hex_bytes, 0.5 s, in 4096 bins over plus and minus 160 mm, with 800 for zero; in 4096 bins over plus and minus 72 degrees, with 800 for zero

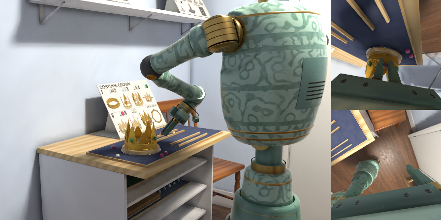R 485 68 1836, 0 100 0, 74 0 67, 110. L 0 351 1489, -63 75 -18, 28 0 -96, 14. Base. Camera 438, 0 17 99, 100 0 0

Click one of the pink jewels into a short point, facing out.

80080080080080080000077F7FD8E98028127FAFFF800800800
